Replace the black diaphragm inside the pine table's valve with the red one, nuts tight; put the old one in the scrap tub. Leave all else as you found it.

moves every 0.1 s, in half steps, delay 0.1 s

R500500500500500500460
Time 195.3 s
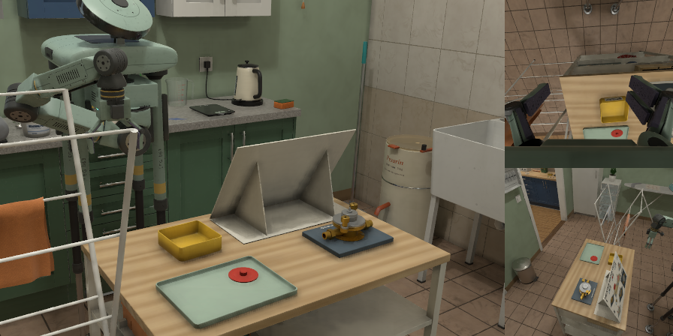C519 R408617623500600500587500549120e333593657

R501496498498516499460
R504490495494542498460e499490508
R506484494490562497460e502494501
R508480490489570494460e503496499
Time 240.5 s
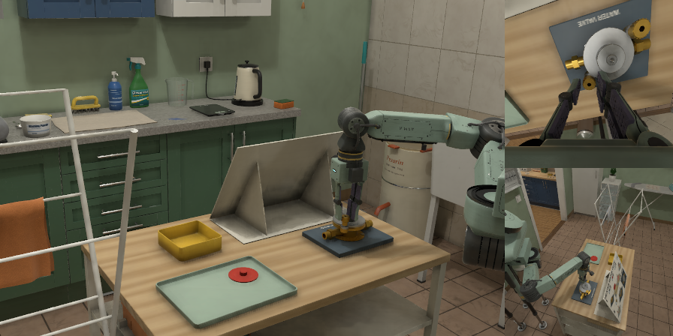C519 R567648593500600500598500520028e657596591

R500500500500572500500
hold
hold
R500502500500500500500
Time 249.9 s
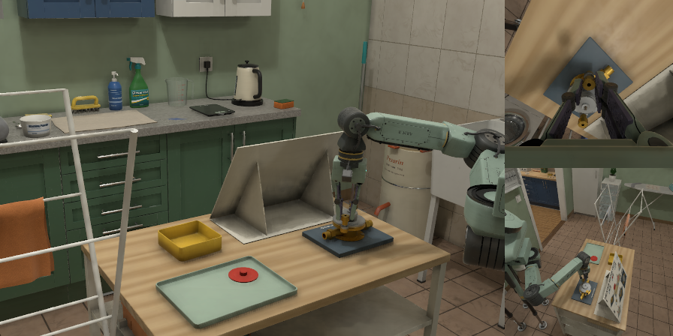C519 R567647593500600500401500515021e656604595

R498500499498386499500e497508503
R498500499500384500500e497502501
R498500499500384500500
R498496499500382500500e492528510
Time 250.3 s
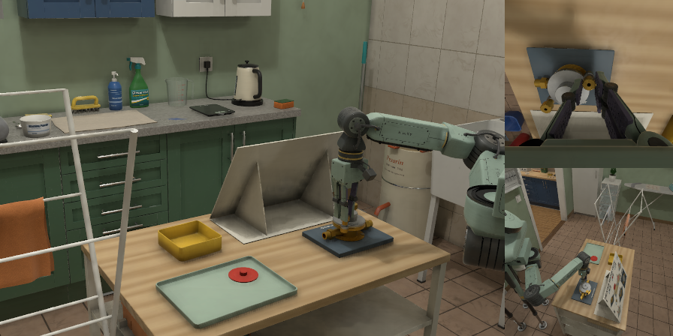C519 R567647593500600500424500435021e655605595

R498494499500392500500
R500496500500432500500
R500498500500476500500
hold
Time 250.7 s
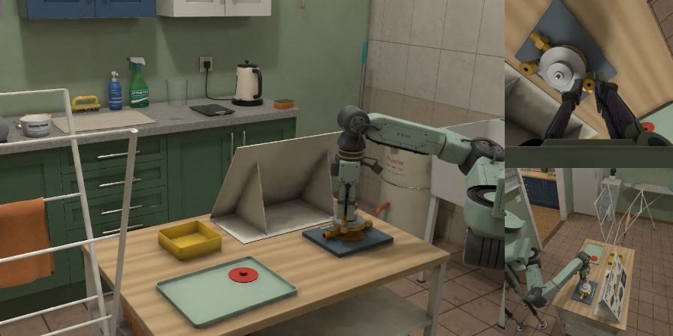C519 R567647593500600500486500401021e654610597

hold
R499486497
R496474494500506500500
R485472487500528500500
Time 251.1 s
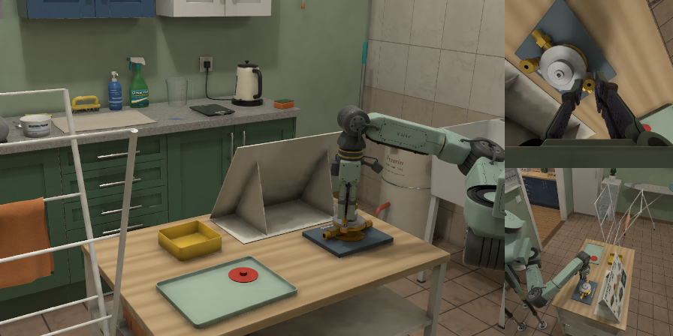C519 R567646593500600500488500401021e653610597

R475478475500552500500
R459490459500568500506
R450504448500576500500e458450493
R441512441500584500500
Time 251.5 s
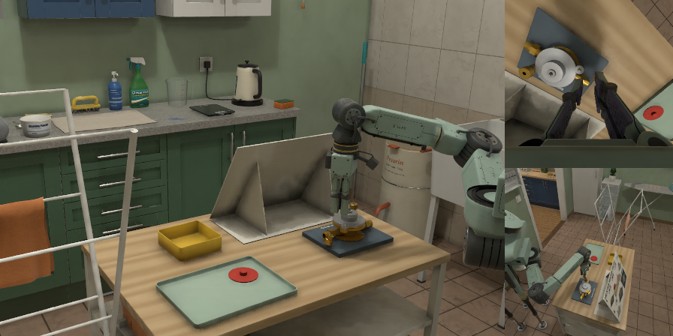C519 R561641588500600500456500410017e648603596

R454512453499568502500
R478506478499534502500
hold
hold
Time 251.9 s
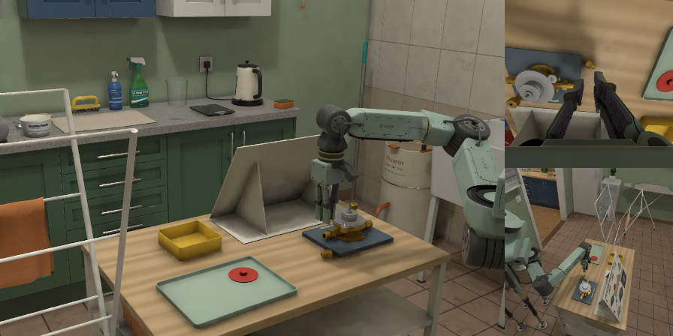C519 R552643579500600501421501438018e640595595

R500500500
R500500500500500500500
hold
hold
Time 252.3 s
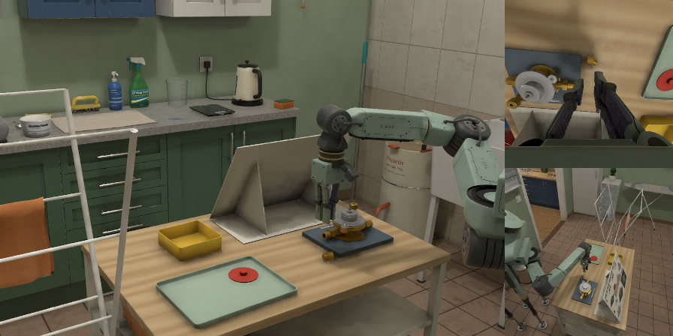C519 R552643579500600500421500439018e640595595

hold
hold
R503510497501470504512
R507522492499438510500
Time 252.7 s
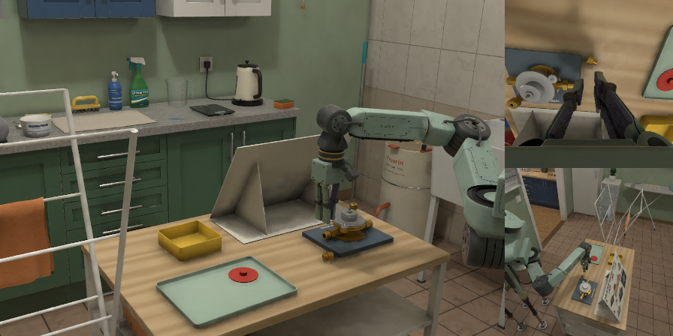C519 R552643579500600501423500437018e641596596

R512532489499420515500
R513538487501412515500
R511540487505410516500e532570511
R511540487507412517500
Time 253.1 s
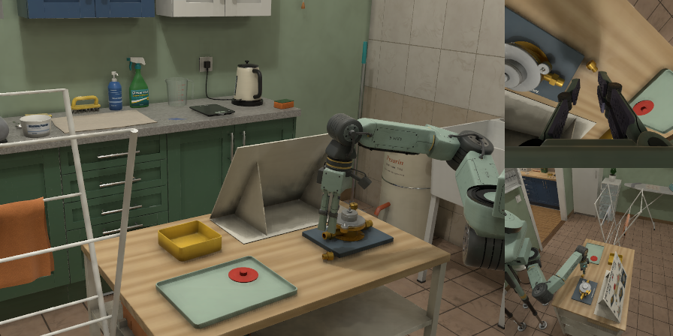C519 R555649577491600498465495407030e646608598

R510538489508428513500
R507534492507448511500
R504528495504472506500
R503520499
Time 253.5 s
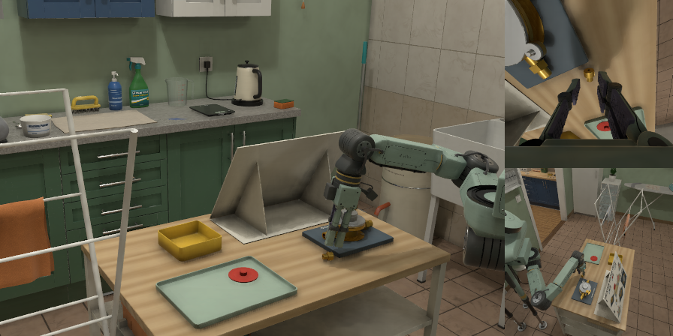C519 R556657574482598496518500402030e652621599

R500512500
R500504500
hold
hold
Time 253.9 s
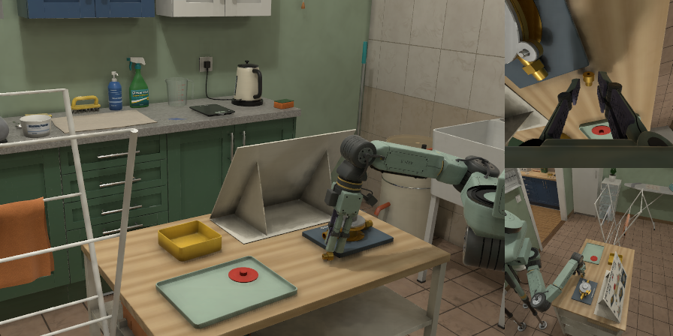C519 R557660574481598496522500402030e653623599

hold
R500514500
R500528500498502499500
R500532500
R502526501
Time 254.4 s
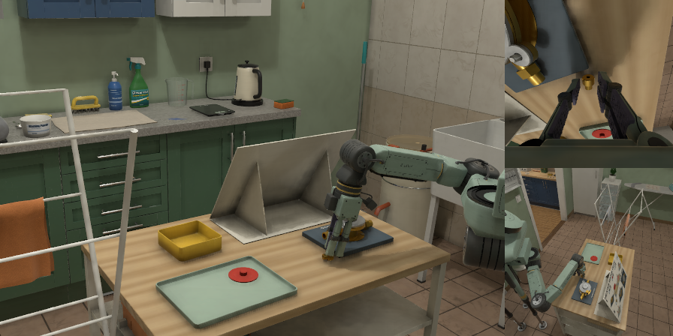C519 R557665574481598495521499402030e653626599

R502518501
R500512500
hold
hold
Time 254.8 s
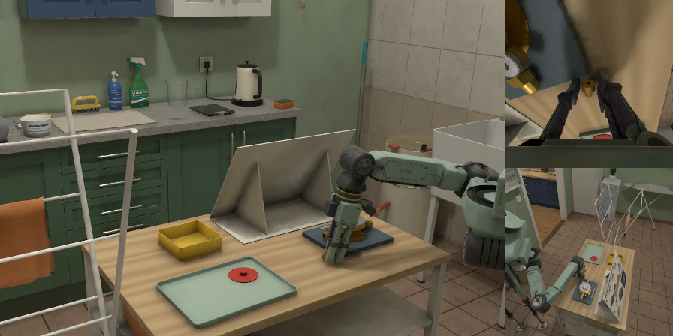C519 R557668574481598496521500402030e653627599

hold
R500500500500500500486
hold
hold
hold
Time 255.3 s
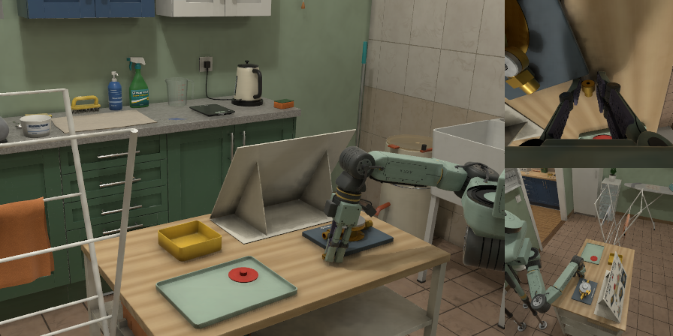C519 R557668574481598496521500402024e653627599

hold
R500500500500500500492
R500490500
R500474500
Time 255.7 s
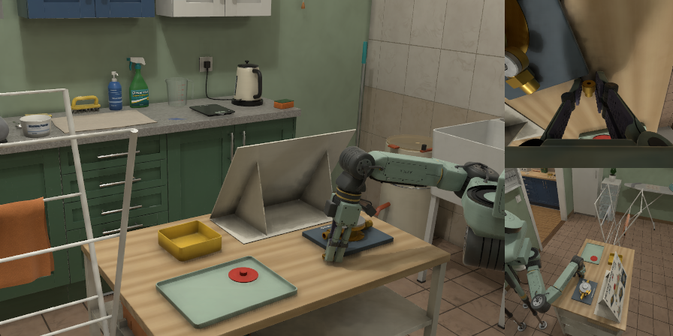C519 R557668574481598496521500402022e653627599

R500464500502510501500
R500466500501530503500
R501470498503548505500
R501474496502562507500
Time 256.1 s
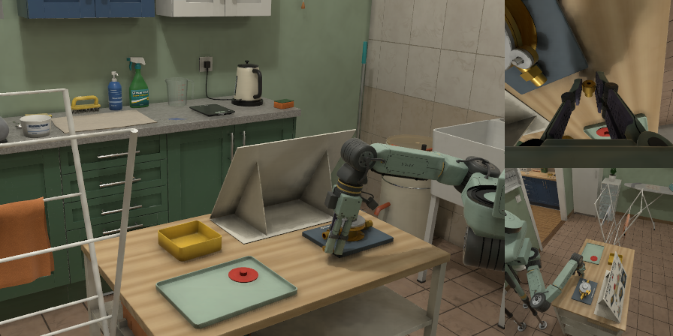C519 R557661574480598498511500401022e653623599

R499474497501572509500
R496476501502578513500
R491478501500584519500
R487480502498588525500
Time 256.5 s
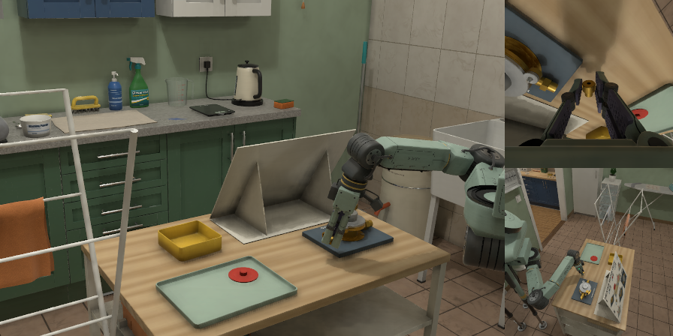C519 R556656574476596512460501408022e654614598

R482484503497590528500
R478488503496592532500
R473492504494590538500
R470494507492592544500
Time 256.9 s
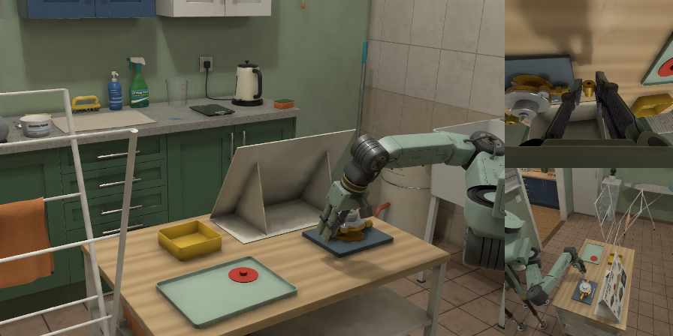C519 R553653574470591528413486453022e652605596

R468496508490592549500e461486504
R466500508489590553500e453496508
R465502510487588559500e449506509
R465502510486584563500e446514510
